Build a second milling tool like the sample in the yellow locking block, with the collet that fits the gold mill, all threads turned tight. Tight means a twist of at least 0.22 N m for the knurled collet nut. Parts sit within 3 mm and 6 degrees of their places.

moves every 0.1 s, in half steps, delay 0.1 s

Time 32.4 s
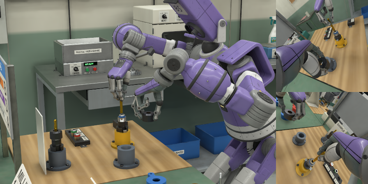C514 R481608660500600500440500420000t515540625i524555626m507555625r489542559e483565754 L505612611500600500587500451032t514476624i523429625m506429625r490457556e588601588

R504508506
R501506503
R500506500
R501504498500502500500
R502504501500514500500
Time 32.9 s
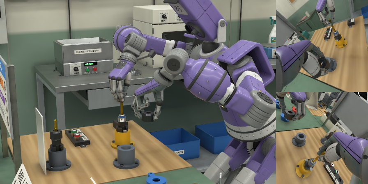C514 R482610660499600495440495420000t515540625i524555626m507555625r489542559e483567757 L505612611500600500587500451032t514476624i523429625m506429625r490457556e588601588

R502502501500528500500
R501502498499538502500
R501502498499540502500e507478468
R501502498500540500500
R500504500500538500500
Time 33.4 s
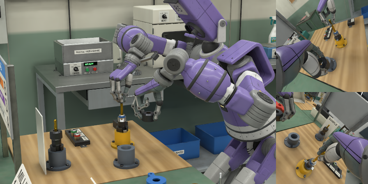C514 R482611660497600495419495442000t515540625i524555626m507555625r489542559e484563751 L505612611500600500587500451032t514476624i523429625m506429625r490457556e588600588

R500502500500524500500
hold
R502500501502502501500
hold
hold
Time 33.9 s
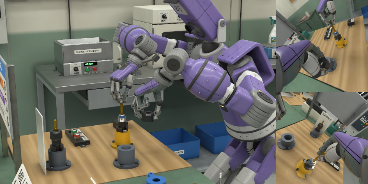C514 R482611660496600496413495451000t515540625i524555626m507555625r489542559e485562748 L505612611500600500587500451032t514476624i523429625m506429625r490457556e588600588

R500510500
R500522500502498501500
R501530498 Lt506458481
R501530498
R500530500
